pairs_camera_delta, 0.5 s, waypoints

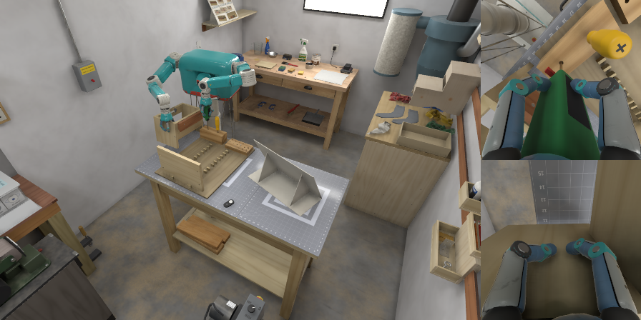R -487 -208 1843, -1 82 58, 24 56 -79, 21, tips 0 -17 121, 18 0 122, 0 18 123, -19 0 122. L -235 -325 1892, -3 78 63, 88 32 -35, 35, tips 0 25 121, 25 0 122, 0 -23 121, -23 0 121. Base. Camera 2123, 0 -77 -63

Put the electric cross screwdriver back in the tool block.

R: position x=+0 y=-2 z=-1 rotation rx=+0.7 ry=+0.5 rz=-0.3 grip=-15 thumb thumb_x=+1 thumb_y=+31 thumb_z=-27 index index_x=-41 index_y=-5 index_z=-44 middle middle_x=+5 middle_y=-31 middle_z=-20 ring ring_x=+36 ring_y=-8 ring_z=-26 | L: position x=+0 y=+5 z=+4 rotation rx=+0.2 ry=+0.6 rz=+0.1 grip=-14 thumb thumb_x=+0 thumb_y=-31 thumb_z=-21 index index_x=-42 index_y=+0 index_z=-33 middle middle_x=+0 middle_y=+40 middle_z=-31 ring ring_x=+40 ring_y=+0 ring_z=-32 | base forward=+0 left=+0 turn_left=+0.0
